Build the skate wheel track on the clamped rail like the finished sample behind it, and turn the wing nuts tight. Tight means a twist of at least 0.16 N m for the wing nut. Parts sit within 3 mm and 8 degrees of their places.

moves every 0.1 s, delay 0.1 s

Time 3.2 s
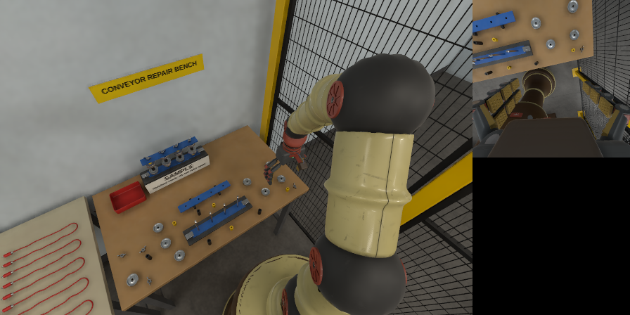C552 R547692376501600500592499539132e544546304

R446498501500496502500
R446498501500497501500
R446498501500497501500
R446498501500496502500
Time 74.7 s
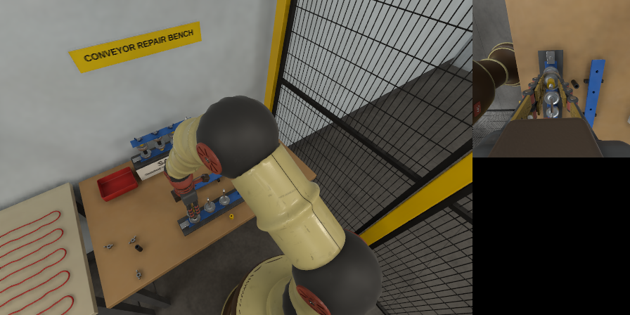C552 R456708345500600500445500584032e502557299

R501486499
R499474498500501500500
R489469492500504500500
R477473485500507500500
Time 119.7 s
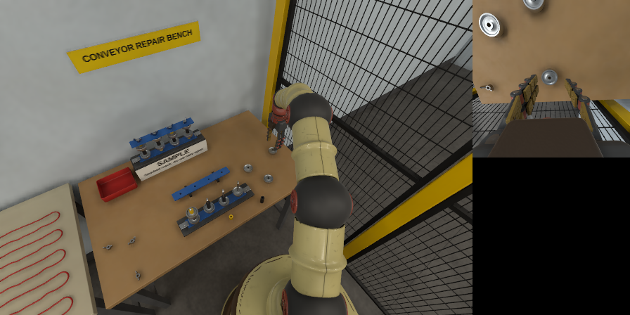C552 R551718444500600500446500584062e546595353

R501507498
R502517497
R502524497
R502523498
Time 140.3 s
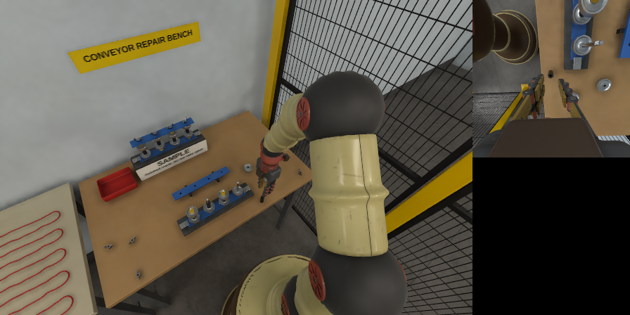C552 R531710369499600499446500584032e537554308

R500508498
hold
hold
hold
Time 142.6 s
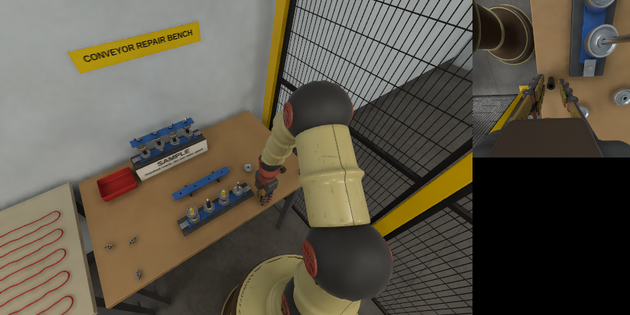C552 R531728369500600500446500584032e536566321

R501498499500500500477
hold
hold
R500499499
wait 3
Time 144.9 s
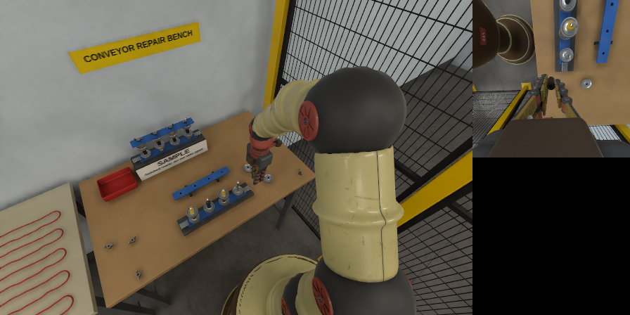C552 R516690373501600500446501584015e531548301

R465505507
R478509504
R491507502
hold
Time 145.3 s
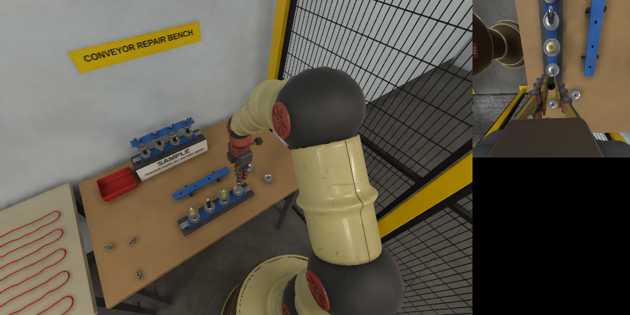C552 R503693376501600500445501584015e527551304

R501498499
hold
hold
hold
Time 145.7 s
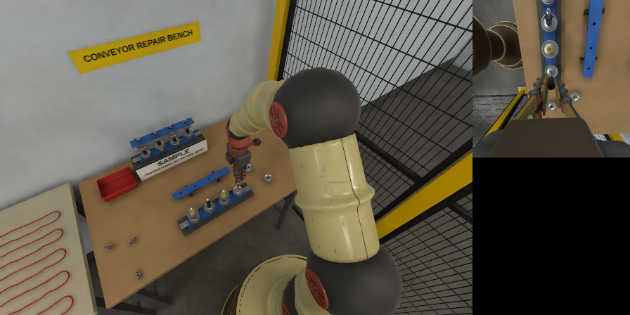C552 R502693376500600500446500584015e526550304

R501501500
R502503500
R502505500
R501505499
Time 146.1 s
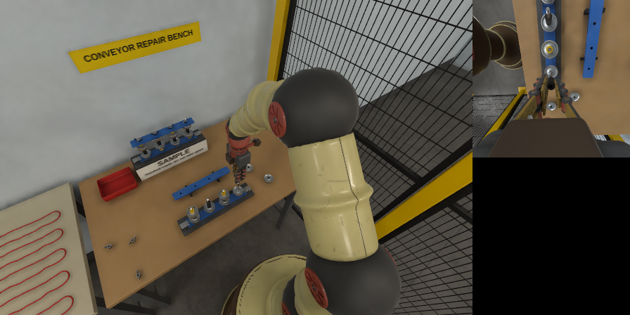C552 R503694376500600500446500584015e526551305

R501503499
hold
hold
hold
hold
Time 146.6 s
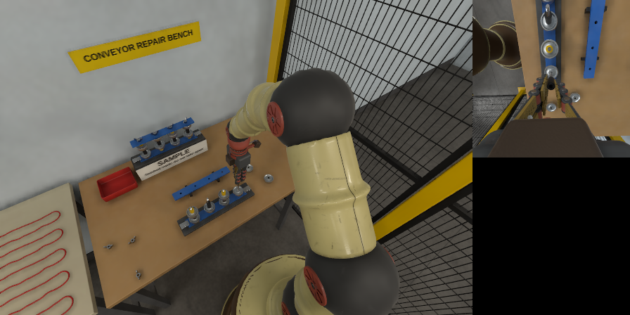C552 R503696376500600500446500584015e526552306

hold
R502498499
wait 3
R501510499
R501522499
R502532499
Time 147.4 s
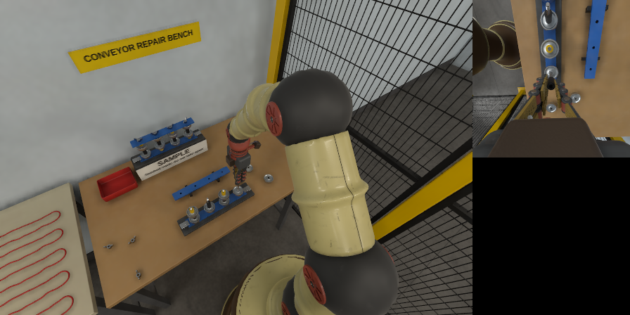C552 R503701376500600500446500584015e525554309

R501535499
R501529499
R502519499
R502508499
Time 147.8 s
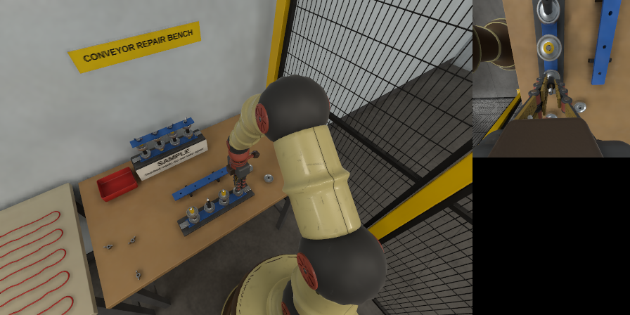C552 R503714376500600500446500584015e523560315

hold
hold
R501501499500500500540
R501500499500500500540
R501499498500500500540
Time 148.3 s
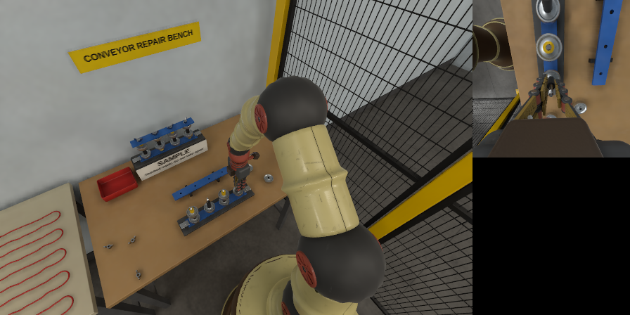C552 R503714376500600500446500584015e523560316

R501499498500500500540
R501498499500500500540
R501494499500500500539
R502483499
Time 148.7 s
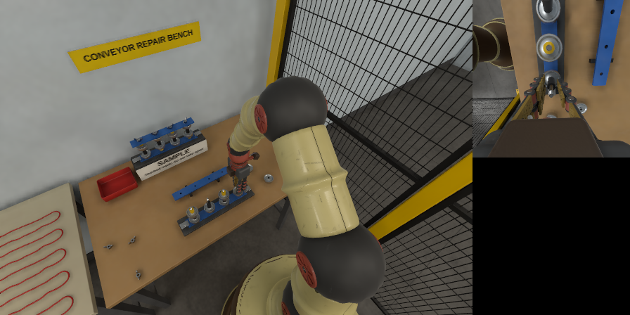C552 R503714376500600500446500584031e523560316

R502470500
R507459503
R514456508
R529470517
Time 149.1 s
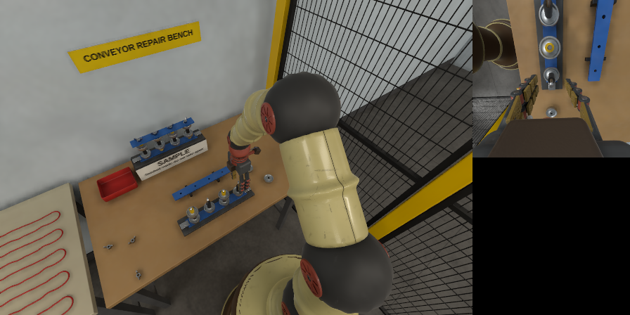C552 R505701377500600501446499584062e527553307

R541489525
R547503529
R548508530
R546515527
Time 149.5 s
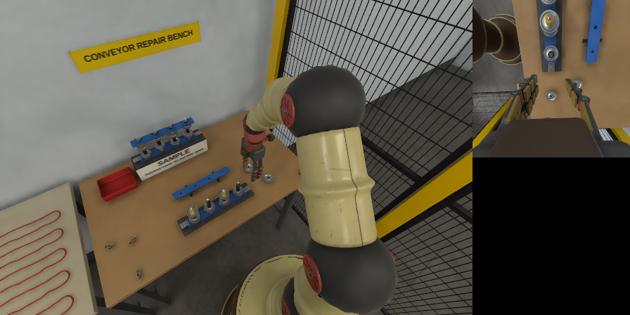C552 R519696386499600500446500584062e532554312

R543522524
R537531520
R529536516
R517535509
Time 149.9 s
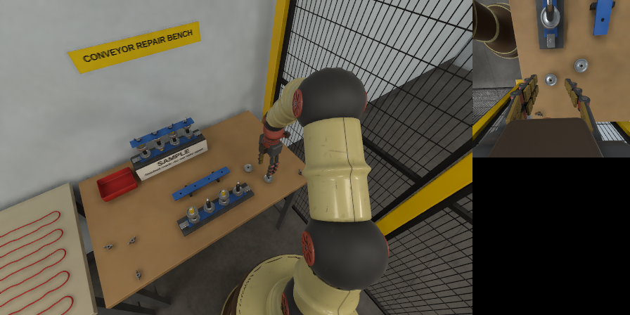C552 R538708397499600499446500584062e541564326

R507527503
R502515499
R500504498
hold
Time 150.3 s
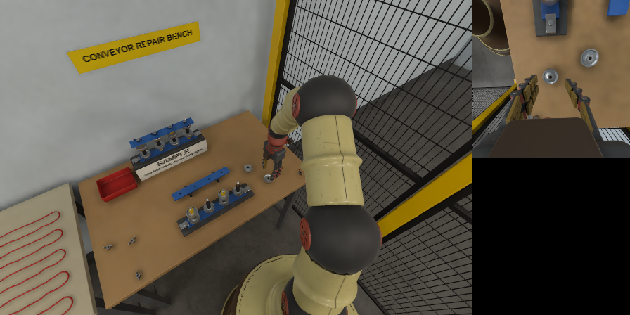C552 R541718398500600499446500584062e541569329

hold
hold
hold
R499499499
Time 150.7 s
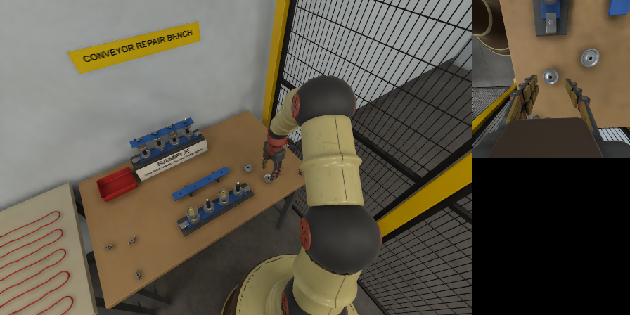C552 R541718399500600500446500584062e541569330

hold
R499498499
hold
hold
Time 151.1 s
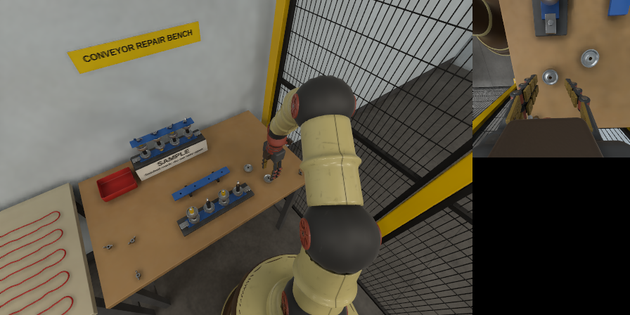C552 R541718399500600500446500584062e541569330

hold
R501509499
R502519498
R502525497
R502523499
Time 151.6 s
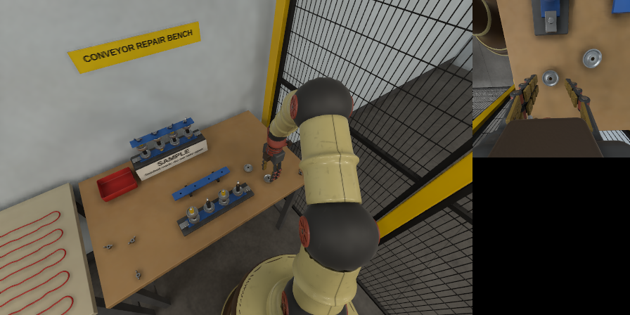C552 R541724399500600500446500584062e542573334

R501519498
R500513498
R500506499
hold
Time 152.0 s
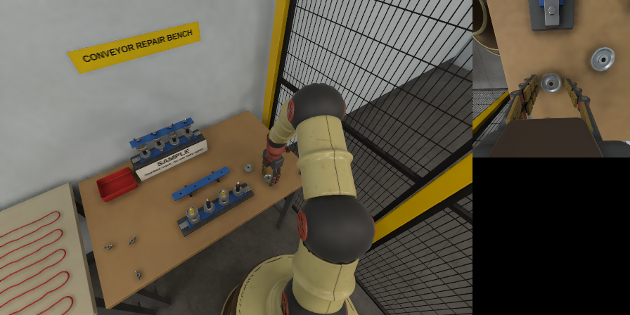C552 R542732398500600500446500584062e542577336

hold
hold
hold
R499498499500500500475
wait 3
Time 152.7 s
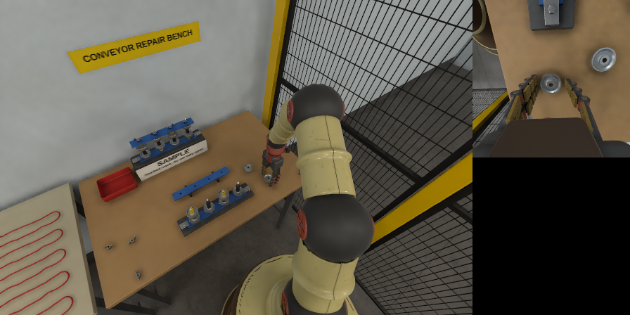C552 R541732398500600500446500584061e542577336

hold
hold
hold
hold
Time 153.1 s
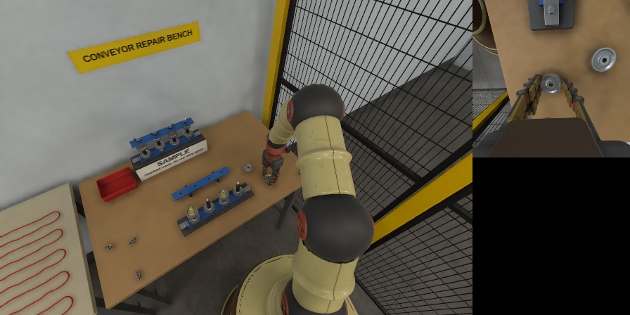C552 R541732399500600500446500584047e542577337

R500497498
R500487498
R500474499
R500460500
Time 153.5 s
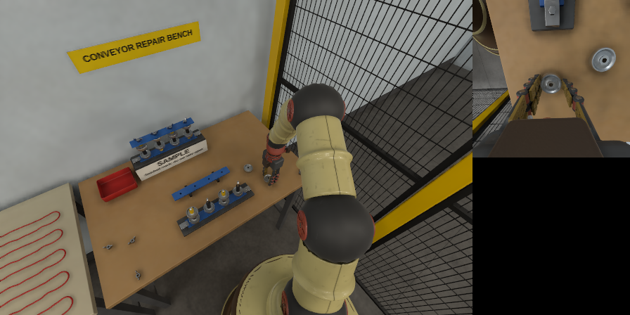C552 R541729398500600500446500584047e542574333

R499452499
R496449496
R490452493
R479459487
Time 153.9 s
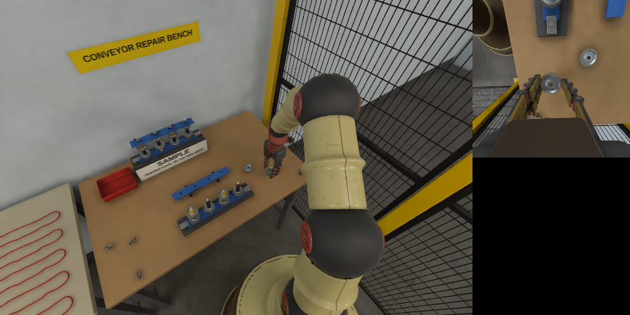C552 R540709398500600501446499584047e541562323

R469467481
R463474478
R460478476
R459485475
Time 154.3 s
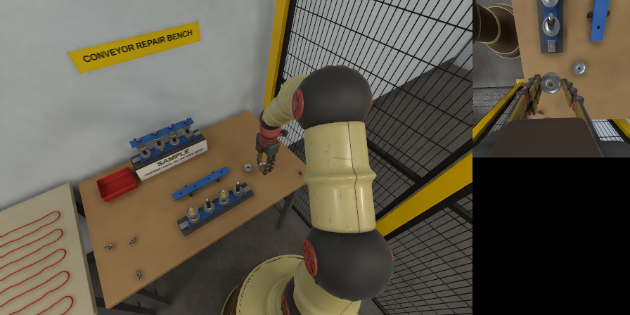C552 R527696390501600501446500584047e535554312

R458491474
R459497475
R462501477
R471506482
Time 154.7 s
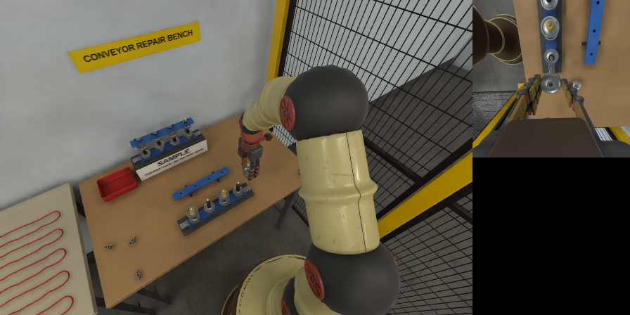C552 R512693381501600501446500584047e530551307

R482509488
R493507494
hold
hold
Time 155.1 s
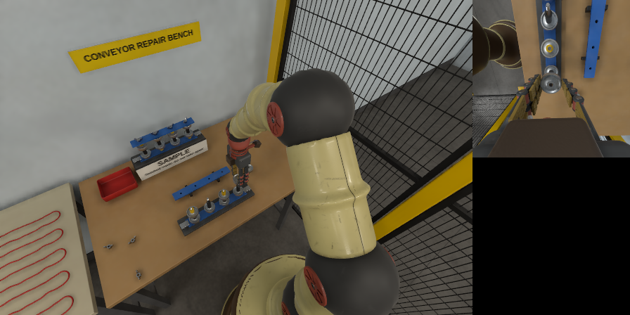C552 R503697376500600500446500584047e526552306

R501498499
hold
hold
hold
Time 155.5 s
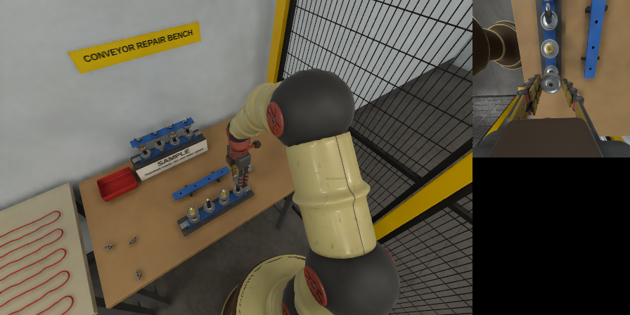C552 R503697376500600500446500584047e526552306

R502498499
hold
hold
hold
R501500499
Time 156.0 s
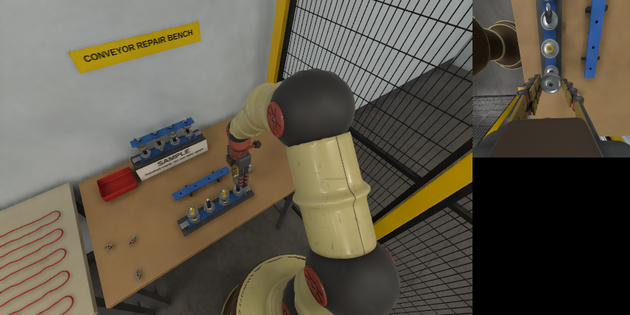C552 R503697376500600500446500584047e526552306

R501502500
R501505500
R501505500
R501502499
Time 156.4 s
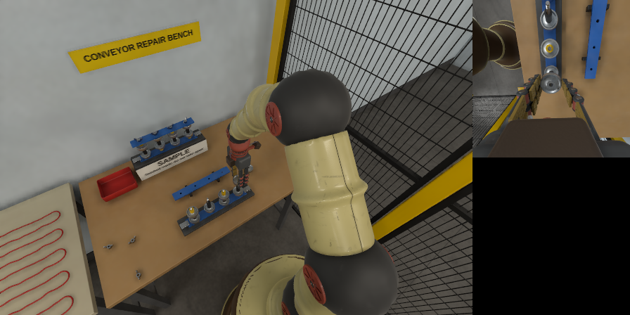C552 R503699376500600500446500584047e526553308

hold
R501498499
hold
R501500500
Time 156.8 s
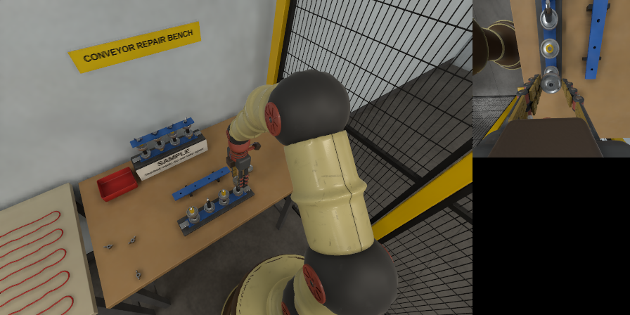C552 R503699376500600500446500584047e526553307

R501508499
R501516499
R501518499
R501515499
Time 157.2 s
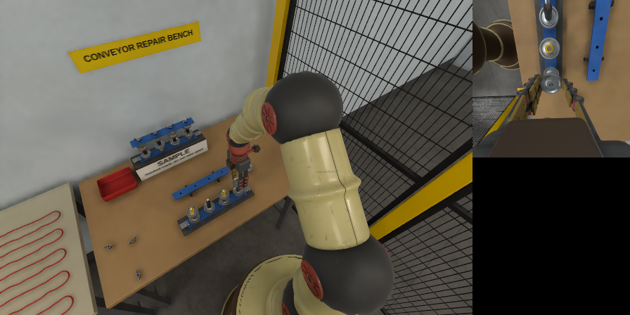C552 R503705376500600500446500584047e524556311

R501508499
hold
hold
R501501499500500500515
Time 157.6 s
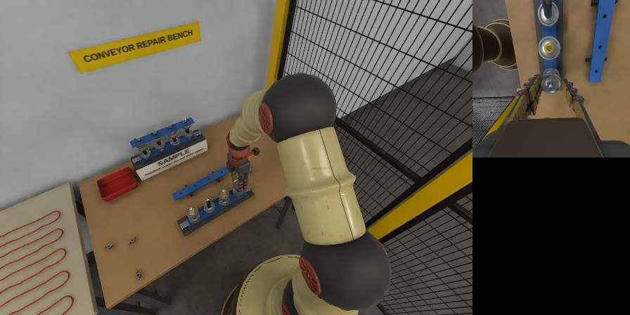C552 R503707376500600500446500584047e524557312

hold
hold
hold
hold
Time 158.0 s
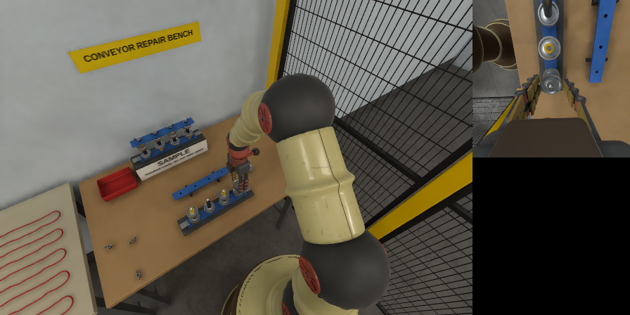C552 R503708376500600500446500584060e524557312

hold
R502491499
R502479499
R504471507
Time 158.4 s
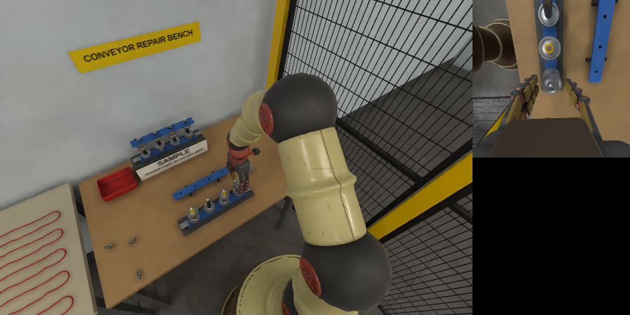C552 R503704376500600500446500584062e525555310

R508471521
R513480536
R516491545
R518498549
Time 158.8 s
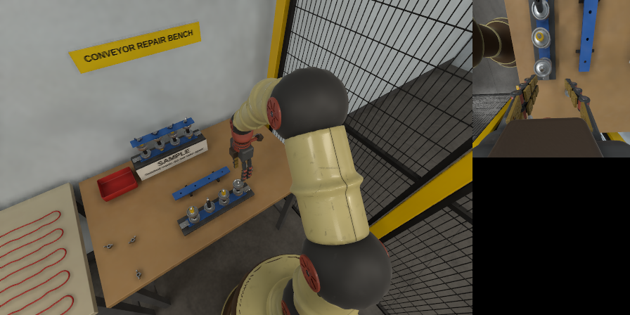C552 R507696390500600500446500584062e527556315

R518501549
R517506546
R516516542
R513528532
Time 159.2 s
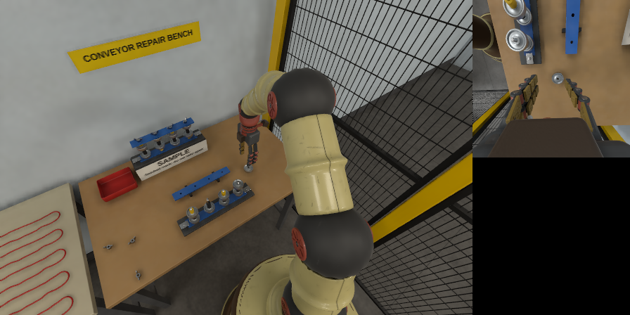C552 R514699409500600499446501584062e529565328

R508539518
R503540506
R501533500
R500519498
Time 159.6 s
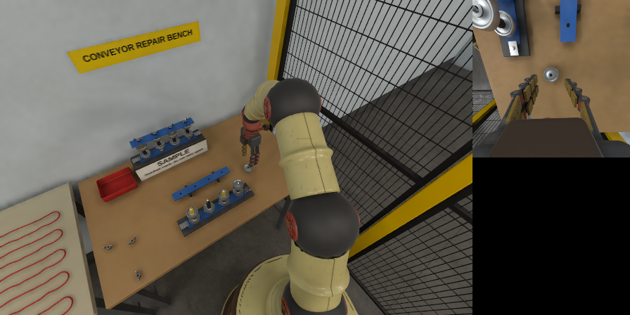C552 R517716414500600499446501584062e529576337

R500508498
hold
hold
hold
R501508498
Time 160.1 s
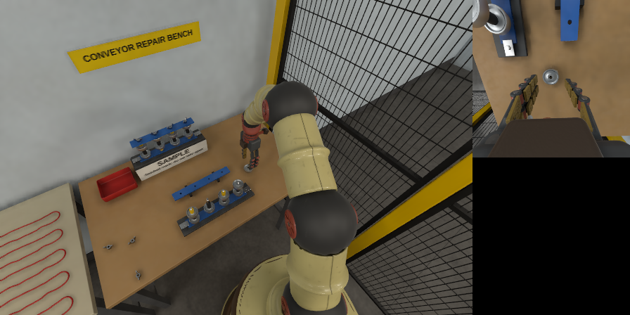C552 R516718414500600500446500584062e529577338

R502518498
R502524498
R501523500
R500519499
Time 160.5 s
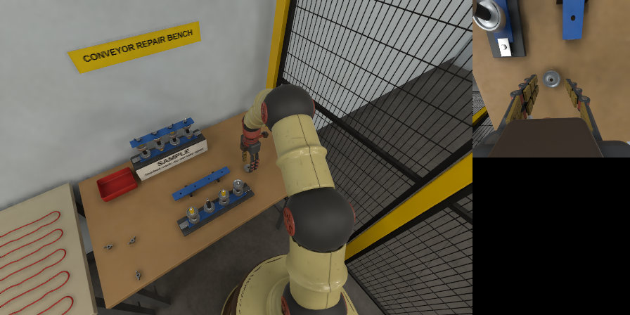C552 R517726414500600499446501584062e528582342

R500513499
R501506498
hold
hold
